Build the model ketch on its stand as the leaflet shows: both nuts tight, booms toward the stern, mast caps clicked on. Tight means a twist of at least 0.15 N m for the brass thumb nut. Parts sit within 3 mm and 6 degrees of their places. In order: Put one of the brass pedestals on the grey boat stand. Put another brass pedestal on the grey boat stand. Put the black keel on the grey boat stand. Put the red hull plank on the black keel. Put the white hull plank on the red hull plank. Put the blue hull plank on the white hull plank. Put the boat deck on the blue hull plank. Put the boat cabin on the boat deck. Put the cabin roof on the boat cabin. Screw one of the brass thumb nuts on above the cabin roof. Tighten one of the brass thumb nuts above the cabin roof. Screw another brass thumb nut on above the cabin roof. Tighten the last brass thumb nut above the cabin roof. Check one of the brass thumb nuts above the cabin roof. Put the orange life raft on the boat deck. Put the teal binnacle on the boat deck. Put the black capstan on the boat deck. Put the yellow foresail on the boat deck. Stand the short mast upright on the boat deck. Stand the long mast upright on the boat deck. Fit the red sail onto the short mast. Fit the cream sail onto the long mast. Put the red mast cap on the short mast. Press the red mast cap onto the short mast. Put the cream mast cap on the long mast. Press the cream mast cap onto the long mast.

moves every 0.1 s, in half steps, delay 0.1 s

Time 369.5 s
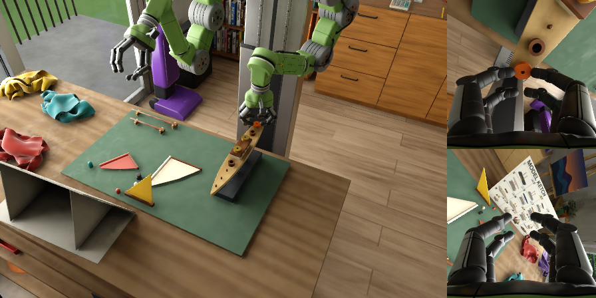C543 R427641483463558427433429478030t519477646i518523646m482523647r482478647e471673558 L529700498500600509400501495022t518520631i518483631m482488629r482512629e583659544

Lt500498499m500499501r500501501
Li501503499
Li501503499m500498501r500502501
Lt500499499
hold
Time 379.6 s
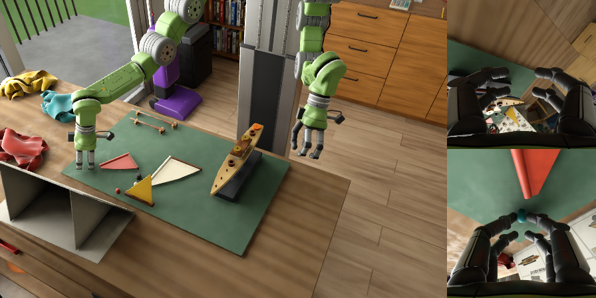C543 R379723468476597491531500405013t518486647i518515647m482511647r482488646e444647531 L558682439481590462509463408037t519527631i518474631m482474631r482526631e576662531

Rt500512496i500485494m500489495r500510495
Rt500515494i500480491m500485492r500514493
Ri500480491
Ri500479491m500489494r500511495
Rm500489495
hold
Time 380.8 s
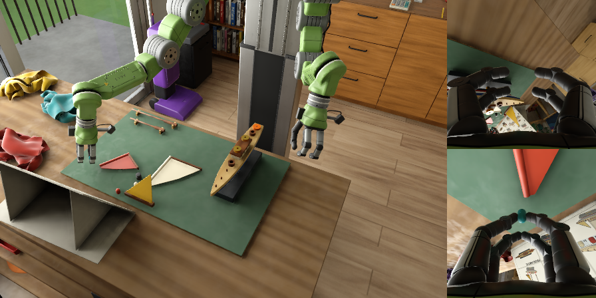C543 R386714469477597492543503410009t518489647i518514647m482505644r482494644e449653534 L558682439481590462509463408037t519527631i518474631m482474631r482526631e576662531

R604452512517444496500
R610456510519434495500
R612458510521428495500
R607460509523426492500
R605462509520426491500
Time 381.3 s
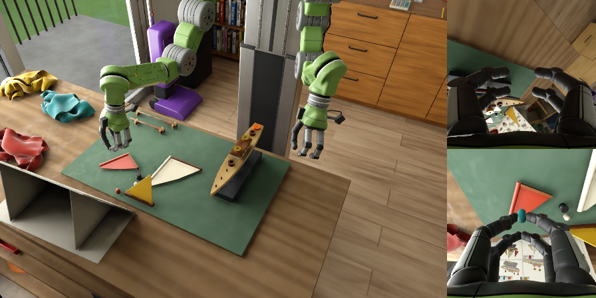C543 R415702471483599497587513452009t518489647i518514647m482505644r482494644e462662538 L558682439481590462509463408037t519527631i518474631m482474631r482526631e576662531

R601464510518424491500t501514494i499480491
R599466511518422489500i499480491
R597468509518422487500i499480491
R596470507516424488500i498480491
R595472508514424488500i498480491
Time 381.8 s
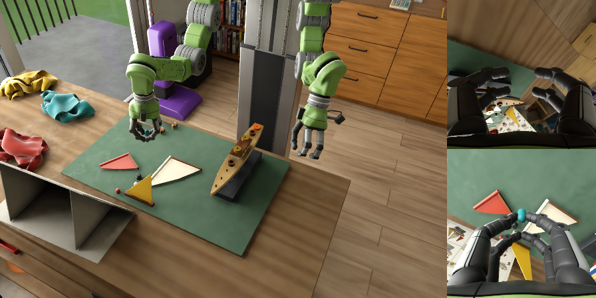C543 R444693474493600503595506530009t519489647i518514647m482505644r482494644e472659539 L558682439481590462509463408037t519527631i518474631m482474631r482526631e575662531

R593470510511422487500i499480491
R593472510511422485500i499480492
R593474510511424485500i499480492
R593474510508424484500i499480491
R595476510506424482500i499479491
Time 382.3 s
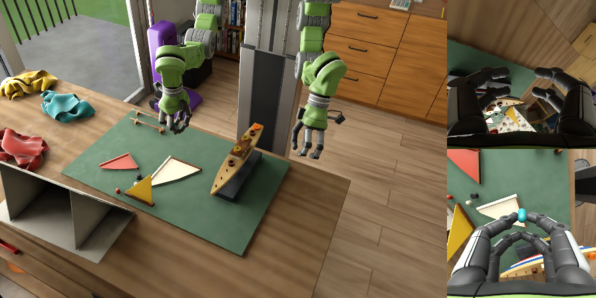C543 R467686476500600509557493582009t519489647i518514647m482505644r482494644e481645543 L558682439481590462509463408037t519527631i518474631m482474631r482526631e575662531

R595478512504424483500t500513494i499480491
R599478511502424481500i499480491
R602480512502426481500i499480491r500510495
R606484511502426481500i499480491
R610490512499426480500i499480491
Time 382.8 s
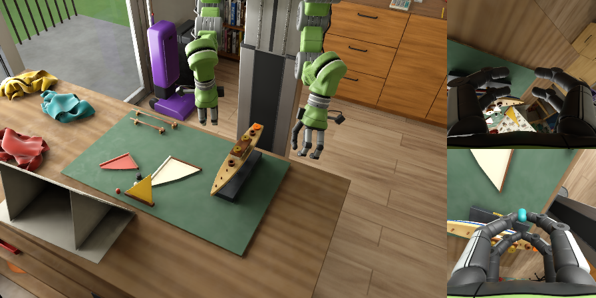C543 R495681479508599514488487598009t519489647i518514647m482505644r482494644e489637545 L558682439481590462509463408037t519527631i518474631m482474631r482526631e575662531

R612496512497430478500
R608512513497436478500e528490497 Le500502498
R599528511497442480500e528498495
R574544507496454484500e519516495
R545556506495464487500e512532499 Le499502496
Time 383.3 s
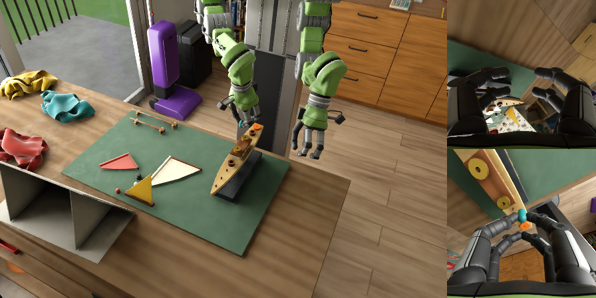C543 R522686481515597519434495575009t519489647i518514647m482505644r482494644e496636544 L558682439481590462509463408037t519527631i518474631m482474631r482526631e575663530

R519548504496478491500e504532501 Le500498498
R505534503497490495500
R500516502
hold
hold
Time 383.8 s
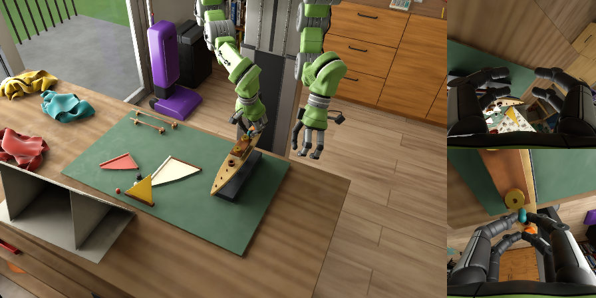C543 R525694482517597519426500567009t519489647i518514647m482505644r482494644e497641544 L558682439480590462509463408037t519527631i518474631m482474631r482526631e575663530

hold
hold
R497500503
hold
hold
R499498502
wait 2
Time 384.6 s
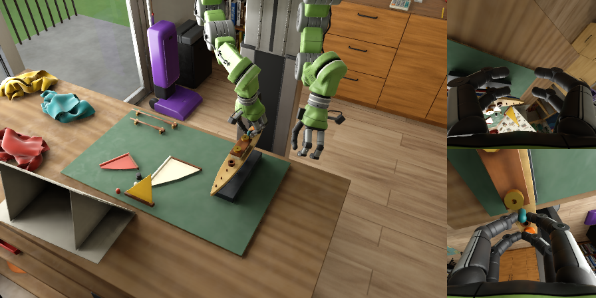C543 R525694481517597519426500567009t519489647i518514647m482505644r482494644e497641545 L558682439480590462509463408037t519527631i518474631m482474631r482526631e575663530

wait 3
R501500504502500500500
hold
R500502502502500500500
R500506502
R499508504
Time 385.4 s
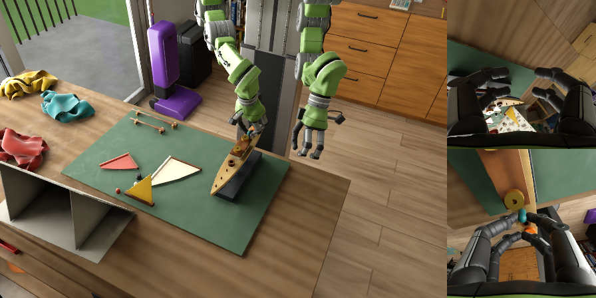C543 R525695482517596521426499567009t519489647i518514647m482505644r482494644e497641544 L558682439480590462509463408037t519527631i518474631m482474631r482526631e575663530

R499508504
R499508502
R499508502
hold
hold
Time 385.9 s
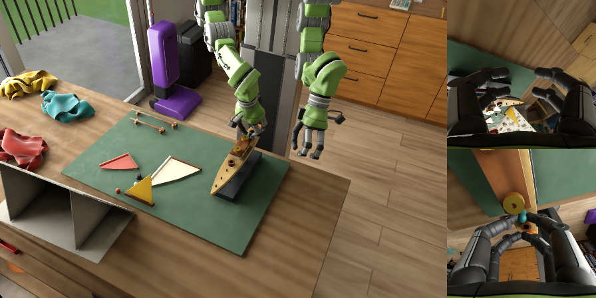C543 R525697482518596520426499567011t519488647i518515647m482505644r482493644e497642544 L558682439480590462509463408037t519527631i518474631m482474631r482526631e575663530

hold
Rt500507497i500489496m500494497r500505497
Rt500501500i500499500m500499500r500501500
Rt500499500i500501500m500501500r500499500
Rt500498500i500501500m500502500r500499500
Ri500502500m500502500r500498500
Rt500498500i500502500m500503500r500497500
Rt500494499i500505499m500509501r500493501
Ri500503500m500510502r500492502
Ri500502500m500508502r500493502
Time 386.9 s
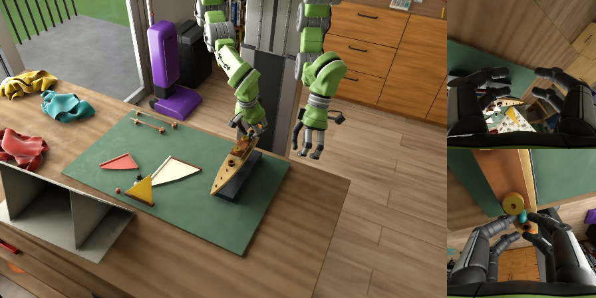C543 R525697482518596521426499567020t519483646i518519647m482512645r482487645e497642544 L558682439480590462509463408037t519527631i518474631m482474631r482526631e575663530

Rt499499500m500505501r500495501
hold
hold
R495478497t500497500i500503499m500504500r500495500
R490454492
